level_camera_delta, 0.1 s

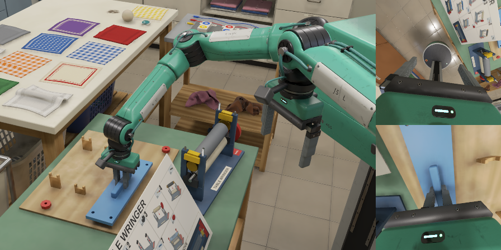R -172 944 1069, 0 100 0, -95 0 32, 18. L 216 507 708, 0 100 0, -48 0 88, 110. Base. Camera 999, 2 55 83, 100 -4 0

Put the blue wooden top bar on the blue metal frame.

R500458501500500500483 L501500500500500500500 B500500500
